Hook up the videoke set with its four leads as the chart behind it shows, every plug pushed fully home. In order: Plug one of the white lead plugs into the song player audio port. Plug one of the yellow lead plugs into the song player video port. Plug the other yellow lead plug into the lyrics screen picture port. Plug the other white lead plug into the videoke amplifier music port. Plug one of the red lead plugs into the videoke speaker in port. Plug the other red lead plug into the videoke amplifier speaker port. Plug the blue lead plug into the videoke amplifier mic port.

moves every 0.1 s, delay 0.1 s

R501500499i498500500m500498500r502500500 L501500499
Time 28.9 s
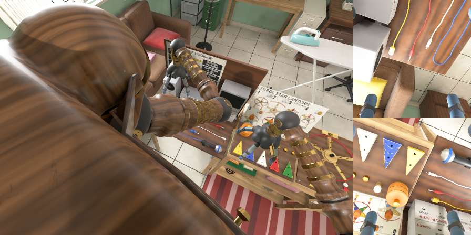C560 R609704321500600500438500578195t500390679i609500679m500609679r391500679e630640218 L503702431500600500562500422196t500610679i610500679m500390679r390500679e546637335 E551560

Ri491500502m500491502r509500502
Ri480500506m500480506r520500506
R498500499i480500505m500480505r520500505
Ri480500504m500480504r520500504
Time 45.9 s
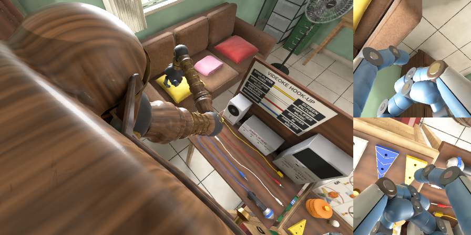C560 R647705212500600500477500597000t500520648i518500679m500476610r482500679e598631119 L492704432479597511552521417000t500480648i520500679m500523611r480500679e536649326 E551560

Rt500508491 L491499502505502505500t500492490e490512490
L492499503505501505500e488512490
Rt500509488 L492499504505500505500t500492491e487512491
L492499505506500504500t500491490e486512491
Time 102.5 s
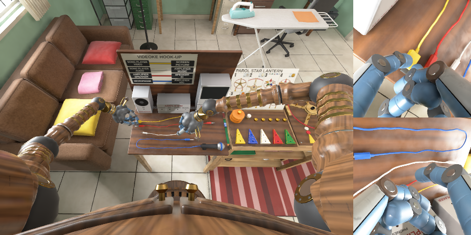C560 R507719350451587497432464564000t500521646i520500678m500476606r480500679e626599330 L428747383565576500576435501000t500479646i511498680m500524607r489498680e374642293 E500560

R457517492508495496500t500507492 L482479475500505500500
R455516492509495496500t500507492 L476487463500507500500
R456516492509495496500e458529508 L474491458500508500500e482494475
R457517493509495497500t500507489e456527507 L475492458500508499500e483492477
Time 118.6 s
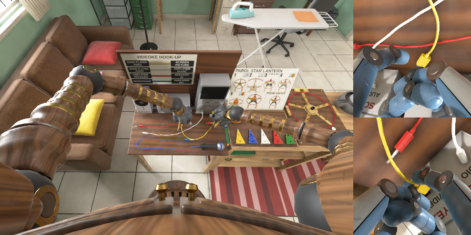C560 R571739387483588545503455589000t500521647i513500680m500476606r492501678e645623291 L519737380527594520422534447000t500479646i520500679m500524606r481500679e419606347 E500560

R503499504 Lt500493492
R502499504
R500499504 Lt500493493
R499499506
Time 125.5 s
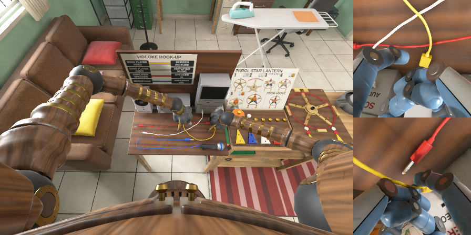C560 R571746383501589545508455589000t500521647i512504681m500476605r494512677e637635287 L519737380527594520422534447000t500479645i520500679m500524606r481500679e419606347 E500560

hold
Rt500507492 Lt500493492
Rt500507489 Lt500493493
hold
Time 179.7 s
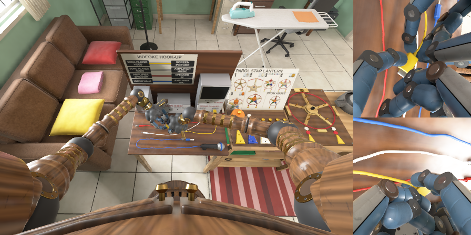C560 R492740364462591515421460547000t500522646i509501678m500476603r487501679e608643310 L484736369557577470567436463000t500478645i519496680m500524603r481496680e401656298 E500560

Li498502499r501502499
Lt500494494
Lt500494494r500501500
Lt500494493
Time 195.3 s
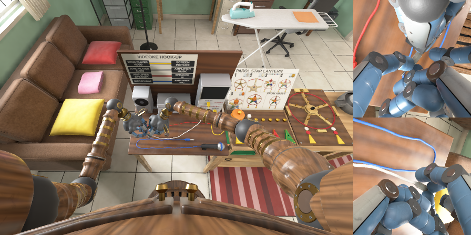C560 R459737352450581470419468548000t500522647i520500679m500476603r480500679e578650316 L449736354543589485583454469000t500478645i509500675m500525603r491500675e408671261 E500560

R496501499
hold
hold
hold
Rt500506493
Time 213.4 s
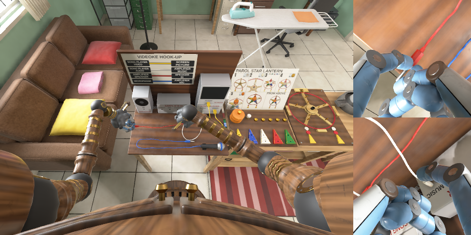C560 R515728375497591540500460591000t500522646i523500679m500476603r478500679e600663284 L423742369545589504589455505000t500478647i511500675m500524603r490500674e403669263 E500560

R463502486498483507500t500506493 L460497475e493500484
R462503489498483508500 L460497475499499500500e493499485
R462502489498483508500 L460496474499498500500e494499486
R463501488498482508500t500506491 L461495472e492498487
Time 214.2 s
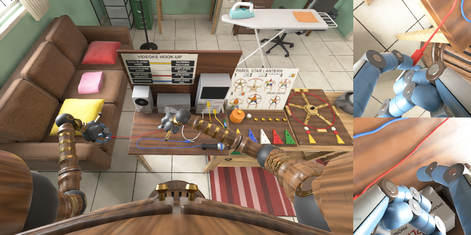C560 R481729363460588525464460584000t500522646i522500679m500476603r478500679e599660293 L388738347545589506588454510000t500478647i511499675m500524603r490500674e400670248 E500560

R462502490496482508500t500506494 L461495474500498500500e485493490
R462502490495483508500t500506493 L461495474e484492489
R462501489494483507500 L461494474499498501500e482491490
R462501490494482506500 L466495477499499501500e482492493
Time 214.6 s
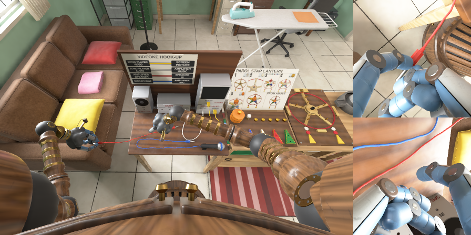C560 R462730358446584504445461574000t500522648i522500679m500476603r478500679e589654307 L368737335545589508588454512000t500478647i511499675m500524603r490499674e393666242 E500560

R462501491494483506500t500506491 L487496492500505500500e485493502
R464501491495484506500 L511497509500512500500
R478500494497490505500 L529498521499515500500
R493499498 L537498526499515500500
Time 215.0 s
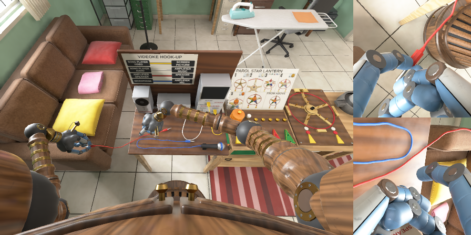C560 R446731353442579483431462562000t500522646i522500679m500476603r478500679e576650317 L366735334546589502589454503000t500478647i511499675m500524603r490499674e389664245 E500560

R501498499500500501500t500506493 L540498527500514501500
Rt500506494 L540498527501514500500e493495524
Rt500506493 L539498527501514500500e491493526
L539499526501514500500e495494528
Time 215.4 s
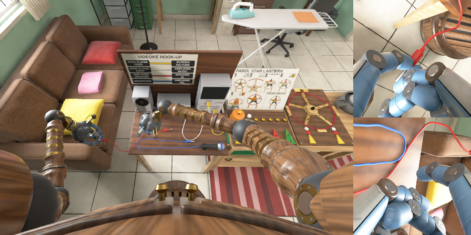C560 R445731353441579482431462561000t500522647i522500679m500475602r478500679e575650317 L380735344545589493588455486000t500478647i511499675m500524603r490499674e387663252 E500560

L542499521501512500500e501497524
Rt500506491 L545499516500509499500e506501519
L547499512500507499500e510503515
L548499509501506500500e512504512
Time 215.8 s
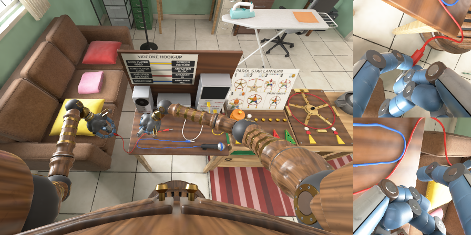C560 R445731353441579482431462561000t500522646i522500679m500476603r478500679e576650316 L401735355543589484583454469000t500478647i511499675m500524603r490499674e389662264 E500560

L547498508501506500500e512503511
Rt500506493 L546498507501506500500e511503514
L547499508500505500500e511502515
Rt500506493 L544500508500505499500e510501516
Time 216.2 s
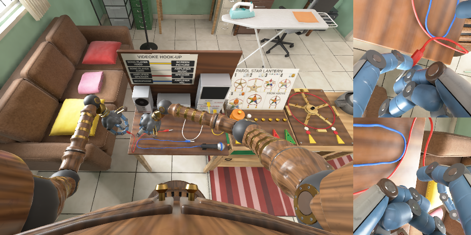C560 R445731353441579482431462561000t500522647i522500679m500475602r478500679e575650317 L422735359540589480580455461000t500478647i511499675m500524603r490499674e394664269 E500560

L527499504e506500511
L509499500e501499504
Rt500506491 L500499499501500500500
L499499498
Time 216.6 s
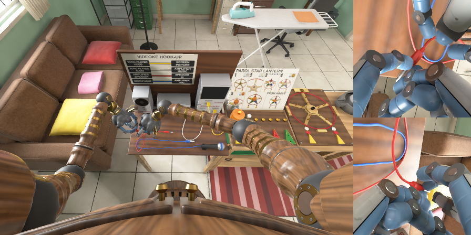C560 R444731353441579482431462561000t500522647i522500679m500476603r478500679e575650316 L431735360540589478578454458000t500478647i511499675m500524603r490499674e395664271 E500560

hold
hold
Rt500506493
Rt500506494
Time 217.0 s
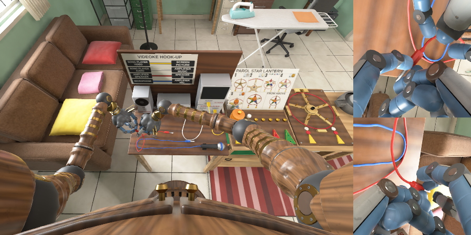C560 R445731353441579482431462561000t500522646i522500679m500476603r478500679e575650316 L431735360540589479578455457000t500478647i511499675m500524603r490499674e395664271 E500560

L501499499
hold
hold
Rt500506491
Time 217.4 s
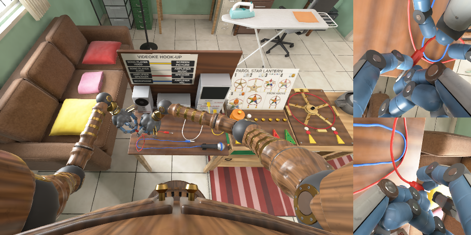C560 R445731353441579482431462561000t500522647i522500679m500476603r478500679e575650316 L431735360540589479578455457000t500478647i511499675m500524603r490499674e395664271 E500560

Rt500506491
hold
hold
R495506504t500506493
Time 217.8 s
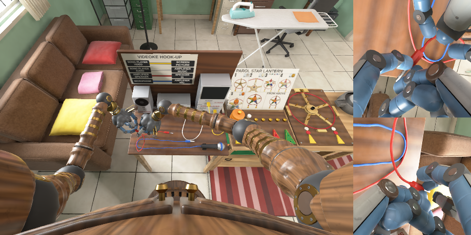C560 R445731353441579482431462561000t500522646i522500679m500476603r478500679e575650316 L431735360540589479578455457000t500478647i511499675m500524603r490499674e395664271 E500560

R490513509500501500500
R489513510t500506493
R490509507
R491506505
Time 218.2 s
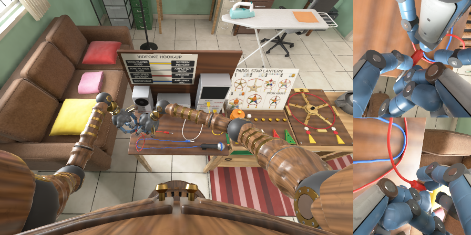C560 R440736357441579482431462562000t500522647i522500679m500476603r478500679e567650318 L431735360540589479578455457000t500478647i511499675m500524603r490499674e395664271 E500560

R492504502t500506491
R496501500
hold
hold
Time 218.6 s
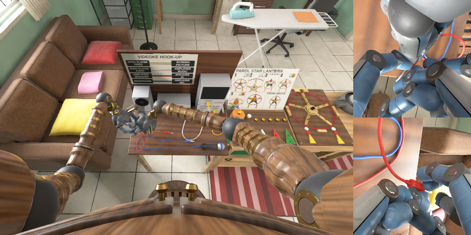C560 R437738358441579483431462562000t500522646i522500679m500476603r478500679e564649319 L431735360540589479578455457000t500478647i511499675m500524603r490499674e396664271 E500560

Rt500506493i492500500r508500500
hold
Rt500506493i492500499r508500499
Ri494500499r506500500
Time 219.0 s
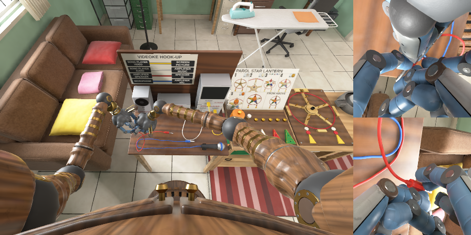C560 R437738358441579483431462562000t500522647i517500680m500475602r483500679e564649319 L431735360540589479578455457000t500478647i511499675m500524603r490499674e395664271 E500560

Ri494499499r506500500
Rt500506491i491499498r508500498
Ri490499497r509501498
Ri487499495r512501496
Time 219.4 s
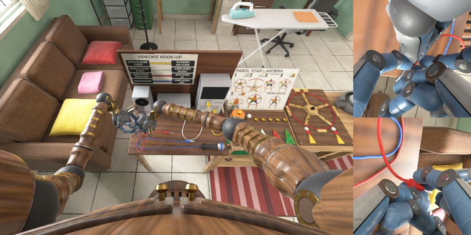C560 R437738358441579483431462562000t500522646i515500681m500476603r485500681e564649319 L431735360540589479578455457000t500478647i511499675m500524603r490499674e395664271 E500560

Rt500506493i486499493r514501493
Ri488499493r513501493
hold
hold
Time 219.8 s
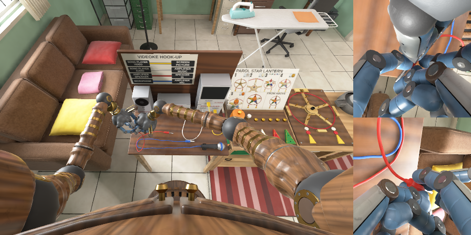C560 R437738358441579483431462562000t500522646i514500681m500476603r485500682e564649319 L431735360540589479578455457000t500478647i511499675m500524603r490499674e395664271 E500560

hold
Lt500494490i507500500r494500500
Li508500501r492500501
Lt500494491i508500500r492500500
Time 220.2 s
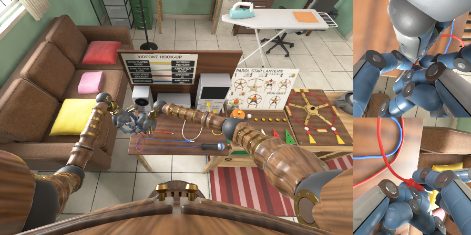C560 R437738358441579483431462562000t500522646i514500681m500476603r485500682e564649319 L431735360540589479578455457000t500478646i511499674m500524603r490499674e395664271 E500560

Lt500494493i508500500r492500500
Lt500494494i507500502r491501503
Lt500494494i504501504r494501505
Lt500494493i501501503r498501503
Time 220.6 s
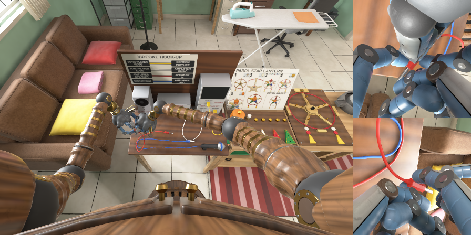C560 R437738358441579483431462562000t500522647i514500681m500476603r485500682e564649319 L431735360540589479578455457000t500478647i522499675m500524603r478499675e395664271 E500560

Lt500494490i499501502r501500502
Li499500501r501500501
hold
hold
L487486505501501500500
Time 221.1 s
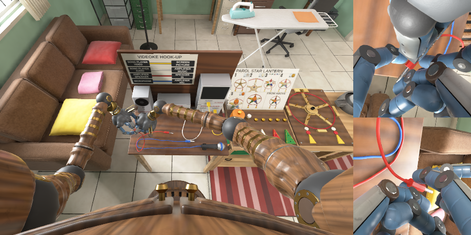C560 R437738358441579483431462562000t500522646i514500681m500476603r485500682e564649319 L431735360540589479578455457000t500478644i522500679m500524603r477500679e395664271 E500560

L475475510502503501500
L476479505504507504500t500494493
R501499500501501500500 L484488496506512507500t500494494
R501499502503507498500e504498502 L488492492508514508500e489496491
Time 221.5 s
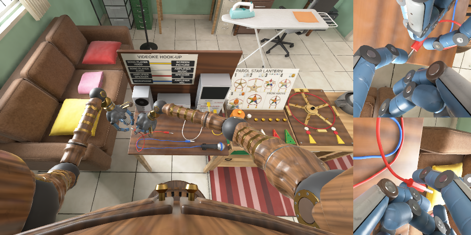C560 R437738358441579483432462562000t500522647i514500681m500476603r485500682e565649318 L422728363535592480576460449000t500478646i522500679m500525603r477500679e390661271 E500560

R501498505505513496500 L489493491509514508500t500494493e488496488
R501498507506515495500 L489494490509515507500
R500499506506515494500 L489494489509515506500t500494492
R500499507506516494500 L488494489510514506500
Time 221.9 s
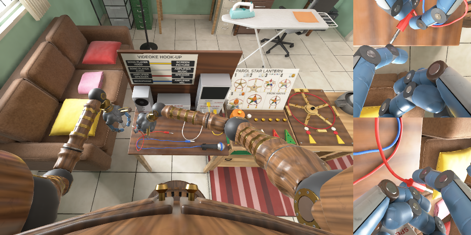C560 R437738361444583500441461571000t500522646i514500681m500476603r485500682e567650318 L416726360520597488566477428000t500478647i522500679m500524603r477500679e385660264 E500560

R499499507505516494500 L487494490510514506500t500494491
R499499507505516493500 L487494490510514505500t500494491
R499499507505516493500 L488495490511514504500e485493475
R499498508505516493500 L488495489511514503500
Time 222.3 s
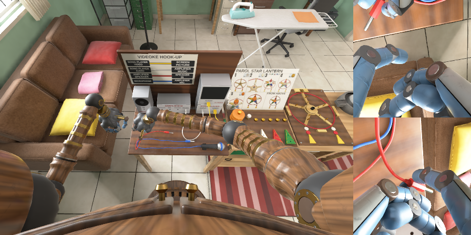C560 R437738366455587518456461581000t500522647i514500681m500476602r485500682e562653315 L410723356511599501550495413000t500478646i522500679m500524603r477500679e380659252 E500560

R499499508504516493500 L486494489511514502500t500494493e475483473
R500499508503516492500 L486494489511514502500t500494494e462471475
R499499508503516492500 L486495489512514501500e456462477
R499500508503516492500 L486495489512514500500e457458477
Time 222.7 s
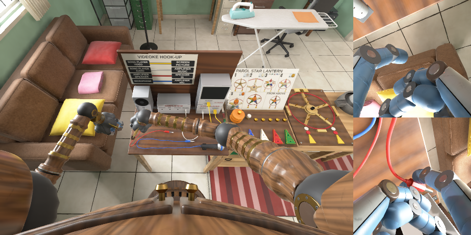C560 R437738370468590530470461587000t500522646i514500681m500476603r485500682e555653315 L404722353508599514532511406000t500478647i522500679m500525603r477500679e370652242 E500560

R499500508502516492500 L485494489512514499500e460455479
R499499509501516492500 L485494489512514498500e462452481
R499498510501515492500 L486494490511513497500t500494491e467452485
R502499515501514493500 L491496494507508497500t500494491e481470492
